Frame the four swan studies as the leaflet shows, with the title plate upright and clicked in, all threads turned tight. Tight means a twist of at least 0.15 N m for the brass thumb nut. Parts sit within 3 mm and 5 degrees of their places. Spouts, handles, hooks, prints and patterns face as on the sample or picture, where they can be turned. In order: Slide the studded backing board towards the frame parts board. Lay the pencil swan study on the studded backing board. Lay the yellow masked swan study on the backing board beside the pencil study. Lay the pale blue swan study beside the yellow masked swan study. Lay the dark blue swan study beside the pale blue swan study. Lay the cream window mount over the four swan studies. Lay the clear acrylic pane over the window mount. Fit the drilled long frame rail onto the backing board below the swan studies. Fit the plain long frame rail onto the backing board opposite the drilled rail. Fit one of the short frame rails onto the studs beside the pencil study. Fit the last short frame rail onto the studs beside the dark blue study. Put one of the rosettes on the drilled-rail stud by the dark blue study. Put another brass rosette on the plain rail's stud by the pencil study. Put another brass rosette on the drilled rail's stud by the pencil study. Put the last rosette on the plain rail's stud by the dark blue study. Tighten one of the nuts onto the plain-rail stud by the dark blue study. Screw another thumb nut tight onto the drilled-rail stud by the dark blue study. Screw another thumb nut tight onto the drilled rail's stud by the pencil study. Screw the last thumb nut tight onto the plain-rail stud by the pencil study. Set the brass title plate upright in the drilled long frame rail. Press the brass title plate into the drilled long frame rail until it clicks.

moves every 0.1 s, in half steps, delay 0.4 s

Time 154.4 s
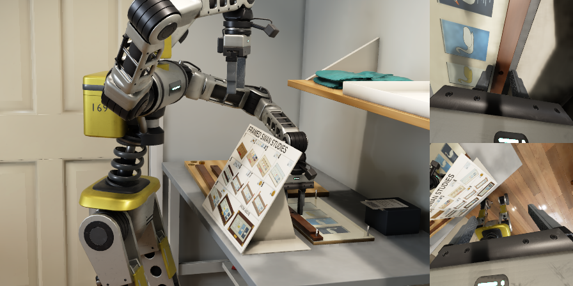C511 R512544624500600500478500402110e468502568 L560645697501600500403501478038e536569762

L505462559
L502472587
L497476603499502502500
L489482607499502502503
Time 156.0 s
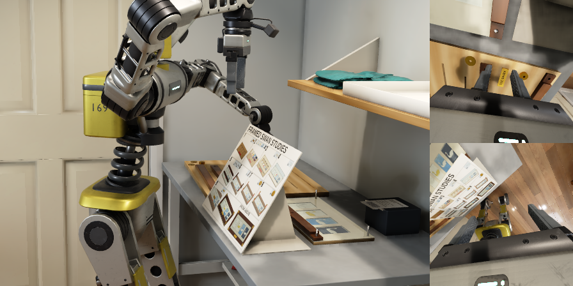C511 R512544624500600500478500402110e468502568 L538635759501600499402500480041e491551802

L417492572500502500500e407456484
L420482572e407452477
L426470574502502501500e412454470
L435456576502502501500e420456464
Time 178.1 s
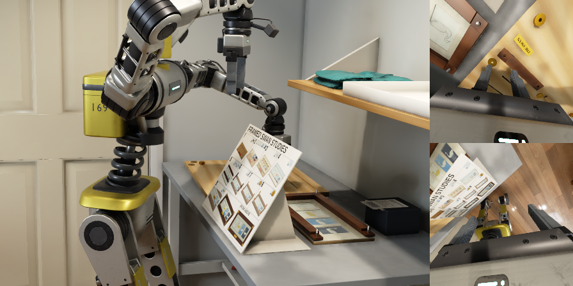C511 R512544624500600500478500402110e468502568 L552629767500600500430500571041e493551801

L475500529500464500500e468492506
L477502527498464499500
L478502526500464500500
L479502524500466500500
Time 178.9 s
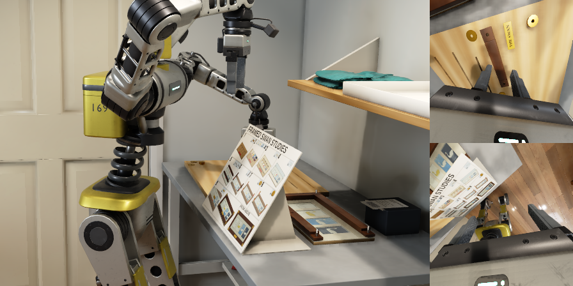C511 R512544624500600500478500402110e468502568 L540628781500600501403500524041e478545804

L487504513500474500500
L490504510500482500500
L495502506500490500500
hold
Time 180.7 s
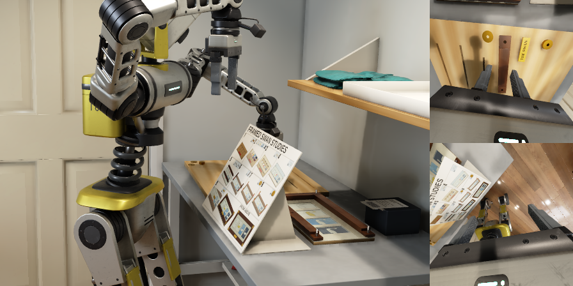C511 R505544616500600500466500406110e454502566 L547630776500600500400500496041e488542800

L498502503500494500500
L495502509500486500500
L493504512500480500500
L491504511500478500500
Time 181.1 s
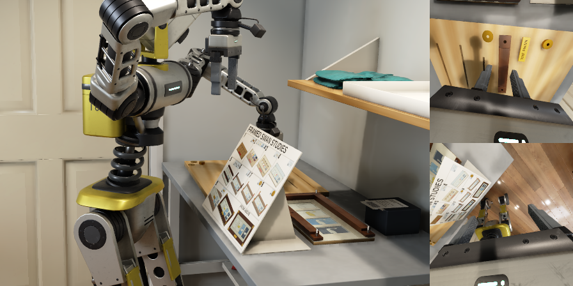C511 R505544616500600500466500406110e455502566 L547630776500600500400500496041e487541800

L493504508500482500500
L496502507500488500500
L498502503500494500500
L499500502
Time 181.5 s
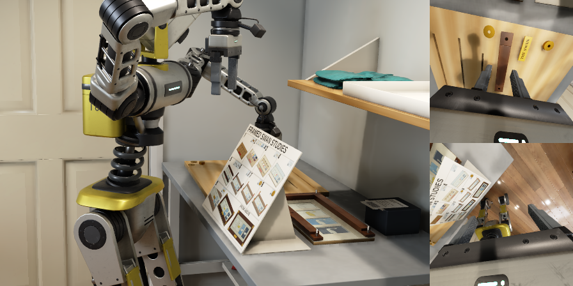C511 R505544616500600500466500406110e455502566 L545630778500600500401500485041e486541800

hold
hold
hold
L498516503
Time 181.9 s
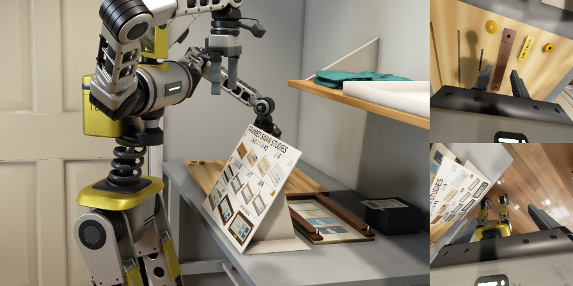C511 R505544616500600500466500406110e455502566 L545631779500600500403500477041e485540800

L498532508
L497544510
L497548510
L496542507
L498530503
L500514500
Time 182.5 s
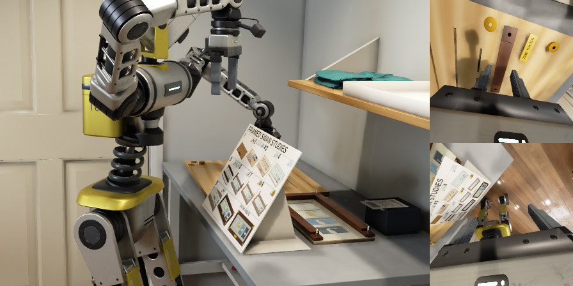C511 R505544616500600500466500406110e455502566 L544635780500600500403500477041e487541800

hold
hold
L500500500500500500477
hold
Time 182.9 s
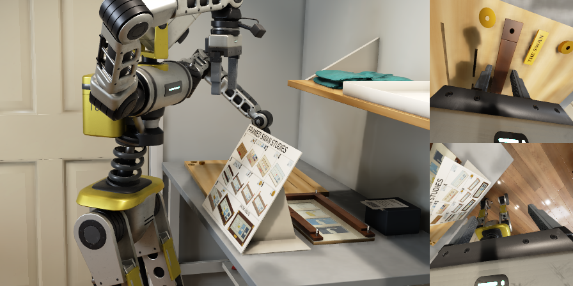C511 R505544616500600500466500406110e455502566 L544643782500600500403500478041e490543800

hold
hold
hold
hold
L500478500
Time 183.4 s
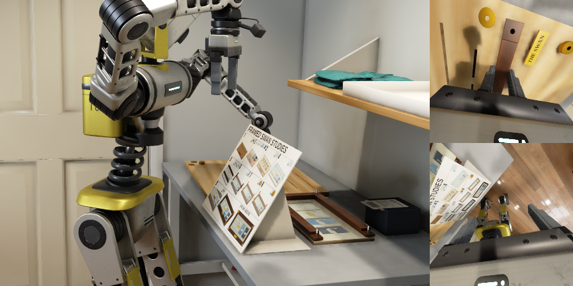C511 R505544616500600500466500406110e455502566 L544643782500600500403500477027e491543800

L504458498
L515452486498504496500
L532460470496508491500
L547474444495516488500
L555486421494522487500
L554494409492524486500
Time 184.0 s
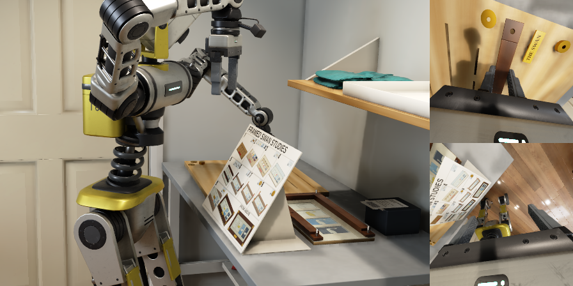C511 R505544616500600500466500406110e455502566 L544639781500600500403500477027e489541800

L546496402492524486500
L539496398494524487500
L536498396494526490500
L531500395495526493500
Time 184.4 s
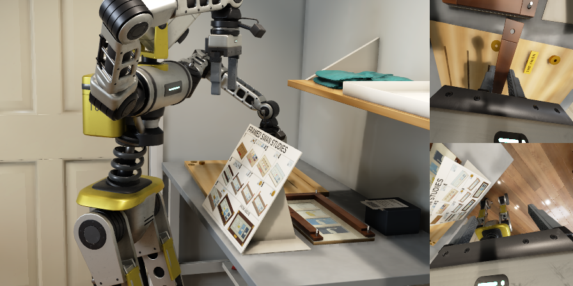C511 R505544616500600500466500406110e455502566 L553633770508600496401507488027e492543799

L527502395497526494500
L522502395498528492500
L521502394497528494500e564530461
L521502394497528494500e566526455
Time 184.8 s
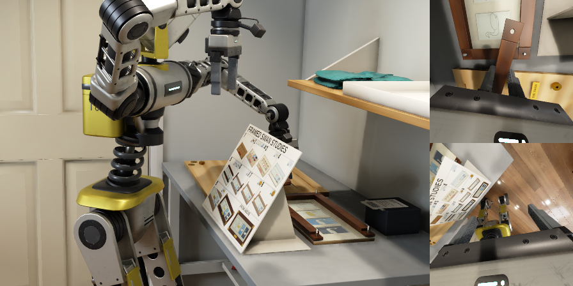C511 R505544616500600500466500406110e455502566 L562632748515598489401516506027e503549797

L521502394499530495500e569524445
L520504396500532496500
L520504396503532495500
L519506397503534495500
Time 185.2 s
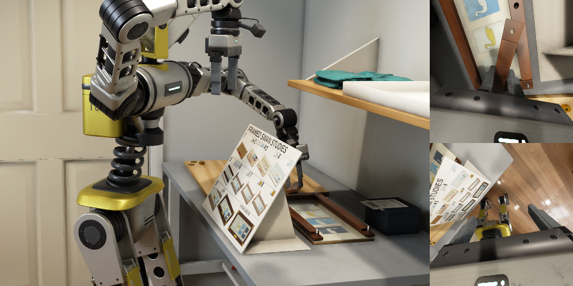C511 R505544616500600500466500406110e455502566 L567633725517597484406521526027e517557789

L520506398503534495500
L521506405505534499500
L521504413507536500500
L520504422508536498500
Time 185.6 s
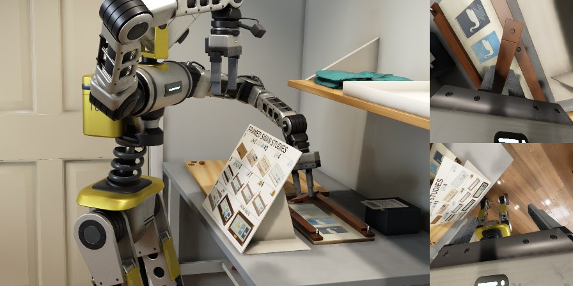C511 R505544616500600500466500406110e455502566 L572634702517597480415524547027e532562776

L523506430510534499500
L524506440511534502500
L523504449512534503500
L525504461515534502500
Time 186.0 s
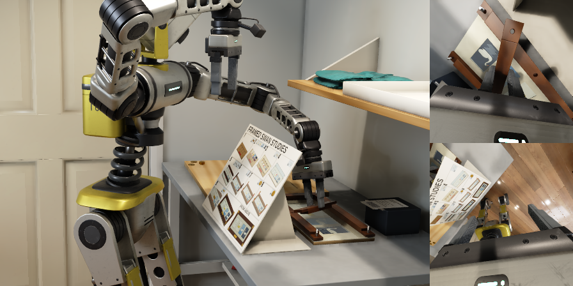C511 R505544616500600500466500406110e455502566 L576635682513597480431523569027e543567758

L526504471517532503500
L526504480516528505500
L523502488515526506500
L517500494511520504500
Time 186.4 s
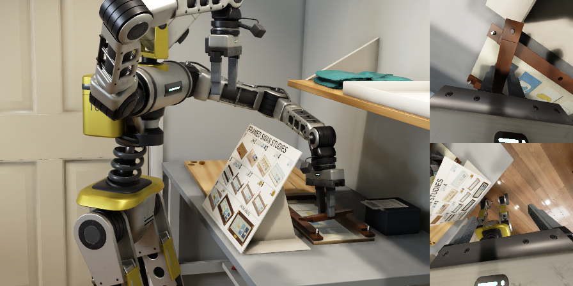C511 R505544616500600500466500406110e455502566 L581636668507599486451516586027e548567740

L511500497508512502500
L505500499504506500500
hold
hold
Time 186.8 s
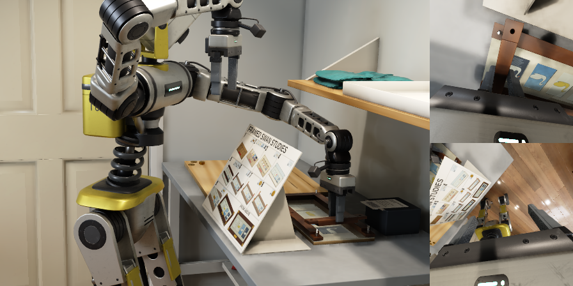C511 R505544616500600500466500406110e455502566 L587637663501600497471504596027e550567726

hold
hold
hold
hold
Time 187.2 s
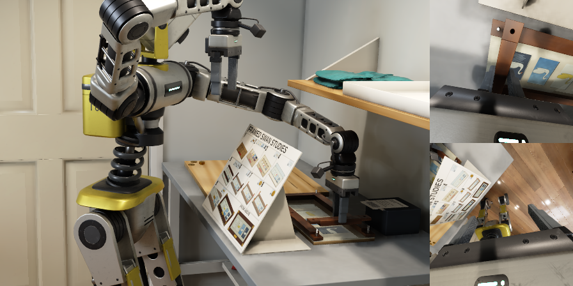C511 R505544616500600500466500406110e455502566 L588637663501600501477500597027e550566722

hold
L504504489
L509506477
L507506472
L506504478
L504502489
hold
L500500500
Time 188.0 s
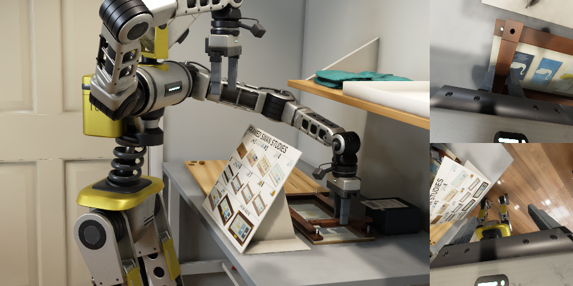C511 R505544616500600500466500406110e455502566 L589638660500600500477500597027e549567718

hold
L500502500
L500504500499500502500
L500508500
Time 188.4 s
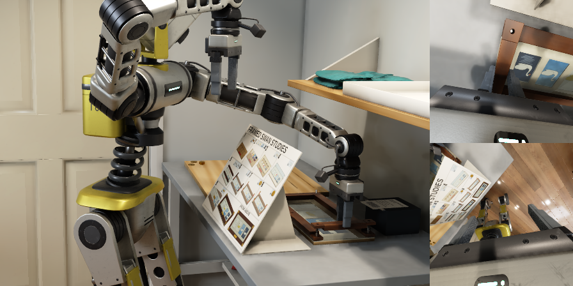C511 R505544616500600500466500406110e455502566 L590638657501600500477500597027e549567714

L500510500
L500510500
L501508498
L501508498
L499508497
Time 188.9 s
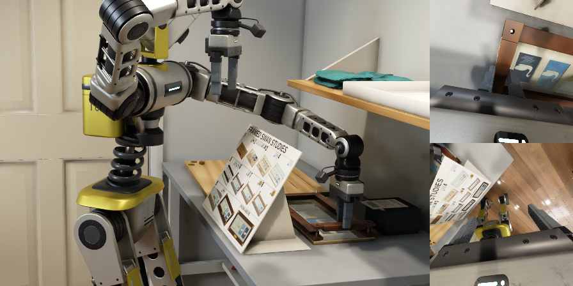C511 R505544616500600500466500406110e455502566 L590639657500600500477500597027e549568714

L500510500
L500510500
L500510500
L500510500
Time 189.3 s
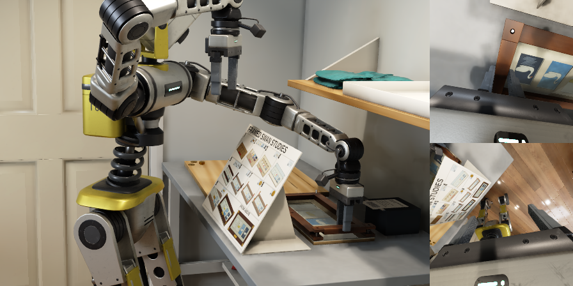C511 R505544616500600500466500406110e455502566 L590641657500600500477500597027e548569713

L500508500
L500506500
hold
hold
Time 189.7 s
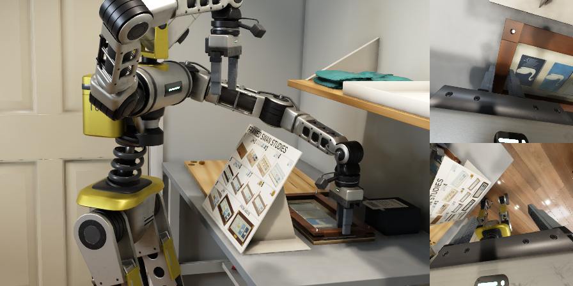C511 R505544616500600500466500406110e455502566 L590643657500600500477500597027e548570712

L500500500500500500511
hold
hold
hold
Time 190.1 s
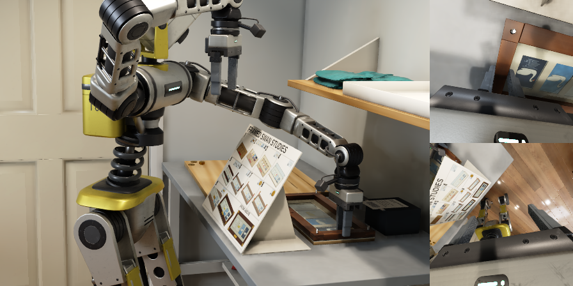C511 R505544616500600500466500406110e455502566 L590645657500600500477500597027e547570712

L500496500
L497478501499500502500
L493462505495498504500
L480464518487494511500
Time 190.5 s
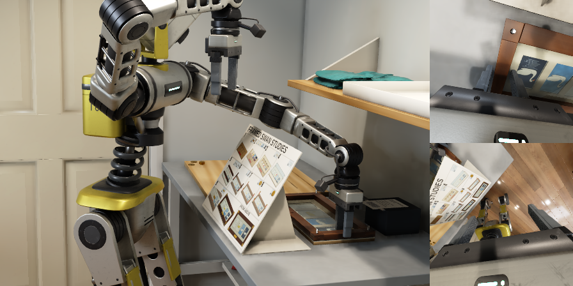C511 R505544616500600500466500406110e455502566 L590645657500600500477500597038e547570712

L465476535479490516500
L457482558480482518500
L452486574482476519500
L454490587488472516500
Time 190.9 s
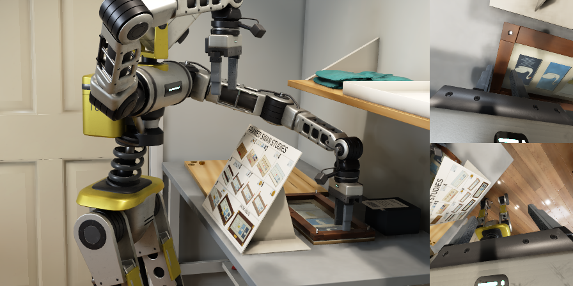C511 R505544616500600500466500406110e455502566 L589639658498600497476502597038e548568715

L456492595494472515500
L459494597497472512500
L461496598501470510500
L465498600505470507500
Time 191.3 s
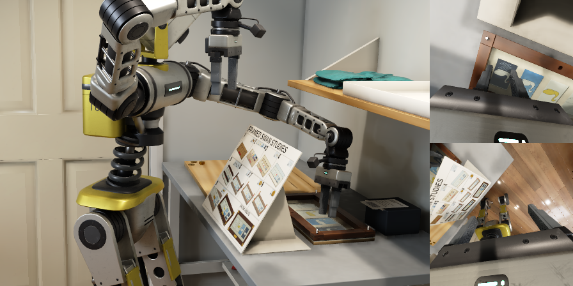C511 R505544616500600500466500406110e455502566 L579636671487597482461512592038e548569737

L466498601507470509500
L468500602508470507500
L470500603509472505500
L470500603509472505500
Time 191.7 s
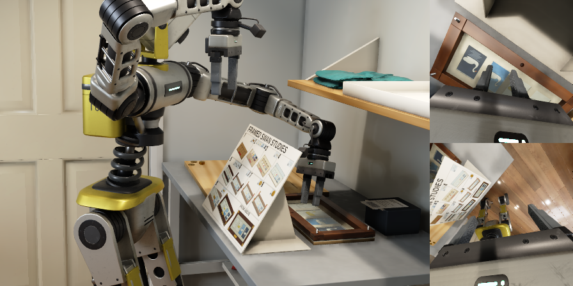C511 R505544616500600500466500406110e455502566 L571634692484596478441509581038e541567761

L471500601510470503500
L473502602508470502500
L473502605508472502500
L473502605511472502500
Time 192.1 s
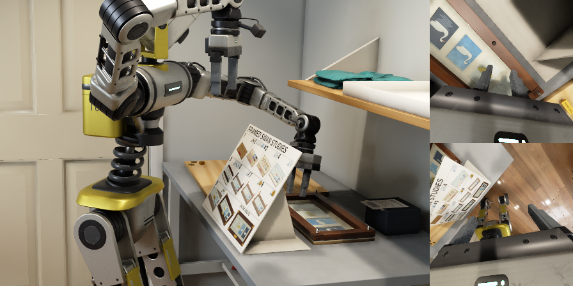C511 R505544616500600500466500406110e455502566 L564634715485597480425502566038e529563778

L474502603512472500500
L476504604510472499500
L476502604510472499500
L478502605510472499500
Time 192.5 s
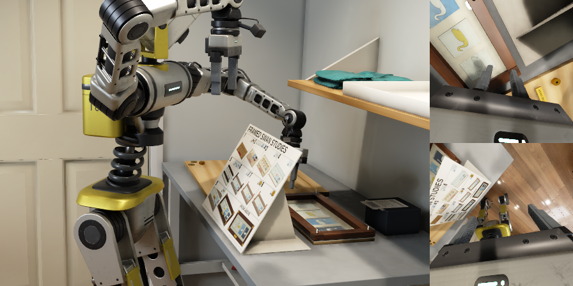C511 R505544616500600500466500406110e455502566 L558634737488598483412497547038e515556790

L478504605510472499500e449478516
L478504605508474498500e452480511
L480502604508474498500
L479502606508474498500
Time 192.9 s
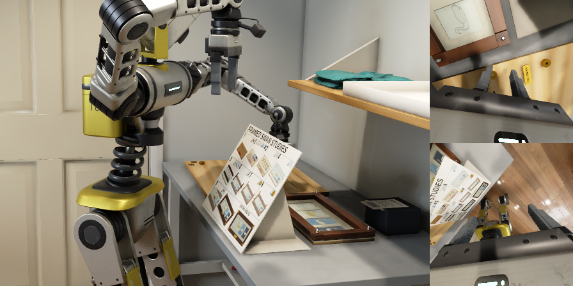C511 R505544616500600500466500406110e455502566 L552635760492599488404495527038e502549797

L480504604509476496500
L480504604509478496500
L483504604506478497500
L486502599505480496500
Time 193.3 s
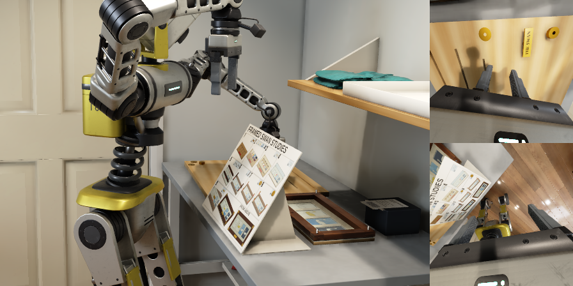C511 R505544616500600500466500406110e455502566 L548635783495600493400496507038e491543799

L486502587504482498500e487506502
L489502566505488499500
L494502543503492499500
L497500521
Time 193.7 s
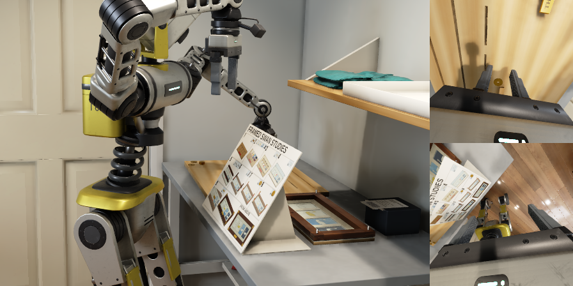C511 R505544616500600500466500406110e455502566 L544636805499600498401498490038e486540800

L500500507
hold
hold
hold
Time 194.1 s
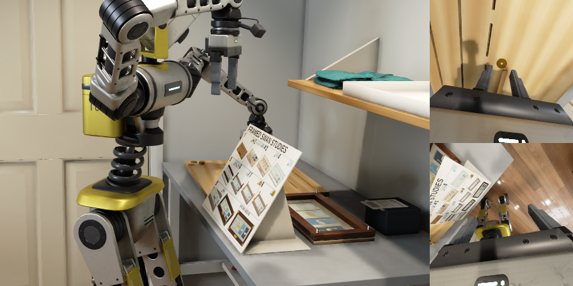C511 R505544616500600500466500406110e455502566 L542637818500600500402500481038e485541800

L500514496
L501528491
L501536491
L500536496
L500528500
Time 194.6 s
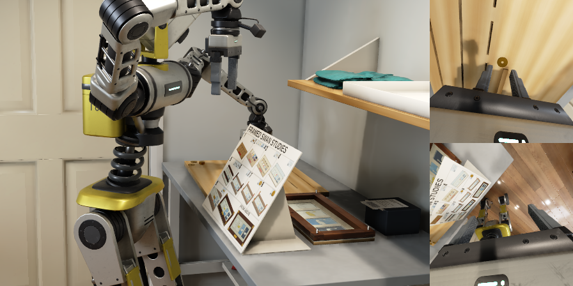C511 R505544616500600500466500406110e455502566 L542637818500600500402500481038e485541800

L500518500
L500508500
hold
L500502500500500500482
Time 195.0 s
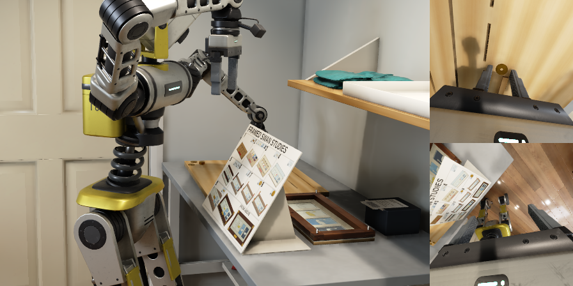C511 R505544616500600500466500406110e455502566 L542644817500600500402500481038e489543800

hold
hold
hold
hold
L500502500500500500495
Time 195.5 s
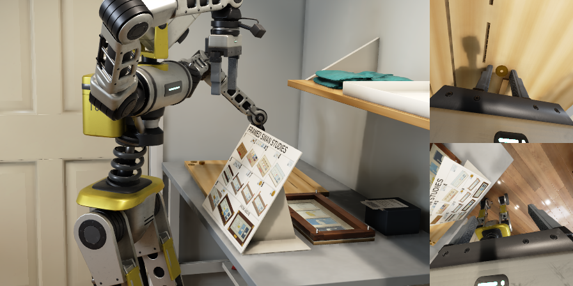C511 R505544616500600500466500406110e455502566 L542646817500600500402500481038e490544800

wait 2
L500480500
L499460497
L502456480499504502500
L505466459497508505500
L511482430495514509500
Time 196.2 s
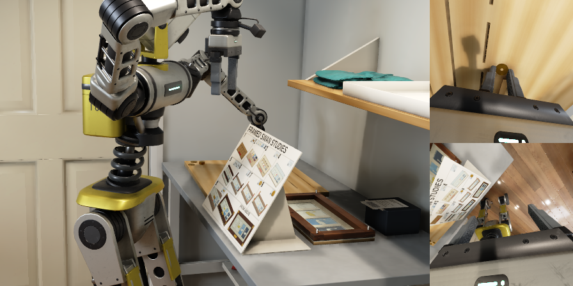C511 R505544616500600500466500406110e455502566 L542646817500600500402500481024e490544800

L513496406493520512500
L519502393493524512500
L523502393491524511500
L526500392488526509500
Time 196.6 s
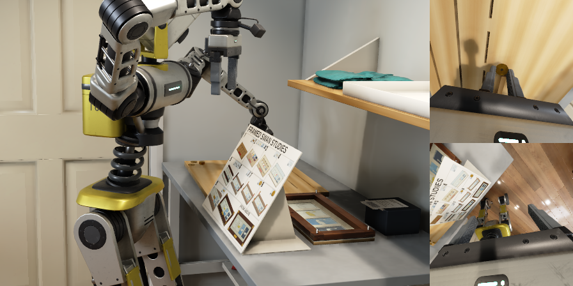C511 R505544616500600500466500406110e455502566 L543638813498600499401498484024e486541800

L528500393487526506500
L530500393487528506500
L532500394488530505500
L534498395487530502500
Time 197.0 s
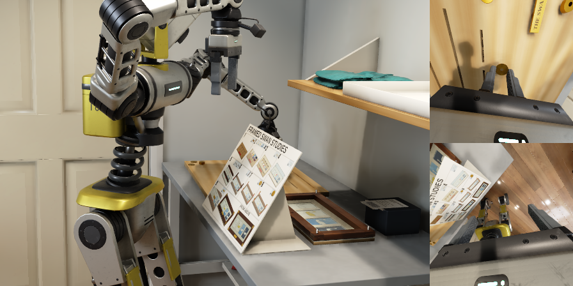C511 R505544616500600500466500406110e455502566 L547637791489599495401489501024e492543799

L536498396487530502500
L538498395486530501500
L540500396487530499500e563528463
L539498398486530496500
